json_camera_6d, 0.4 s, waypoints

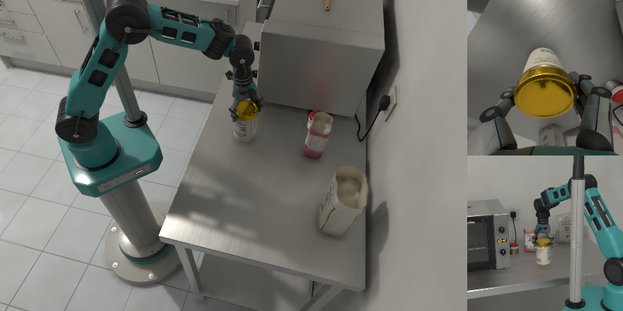R 41 -147 1051, 9 63 77, 78 -52 34, 78, tips 0 -47 122, 19 40 123, 0 46 123, -19 42 123. Camera 1795, 1 -59 -81
{"arm": {"position": [0.041, -0.147, 1.051], "rotation": [-0.614, -0.572, 0.544, 0.784, -0.523, 0.336], "gripper": 0.078, "thumb": [0.000, -0.047, 0.122], "index": [0.019, 0.040, 0.123], "middle": [0.000, 0.046, 0.123], "ring": [-0.019, 0.042, 0.123]}}

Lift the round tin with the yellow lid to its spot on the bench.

{"arm": {"position": [-0.015, -0.111, 1.034], "rotation": [-0.402, -0.676, 0.618, 0.913, -0.349, 0.211], "gripper": 0.064, "thumb": [0.000, -0.035, 0.123], "index": [0.019, 0.034, 0.123], "middle": [0.000, 0.037, 0.124], "ring": [-0.019, 0.034, 0.123]}}
